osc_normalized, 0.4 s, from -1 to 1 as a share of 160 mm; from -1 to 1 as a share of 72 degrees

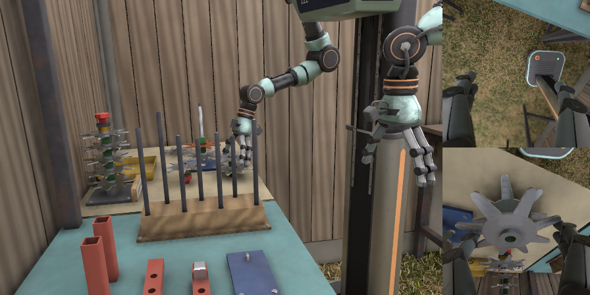R 312 -225 71, 37 8 -93, -12 99 3, 123, tips 0 -70 145, 12 68 146, -12 71 146. L 202 363 188, 0 0 -100, 0 -100 0, 126, tips 0 75 145, 12 -74 147, -12 -74 147. Base. Camera 755 866 422, -33 -91 -25, -93 36 -5

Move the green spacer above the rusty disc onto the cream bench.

[0.001, -0.004, 0.104, 0.000, 0.000, 0.000, -0.81, 0.000, 0.006, -0.002, 0.000, -0.008, 0.005, 0.000, -0.017, -0.001, 0.000, 0.000, 0.000, 0.000, 0.000, 0.000, -1.00, 0.000, 0.000, 0.000, 0.000, 0.000, 0.000, 0.000, 0.000, 0.000, 0.000, 0.000, 0.000]
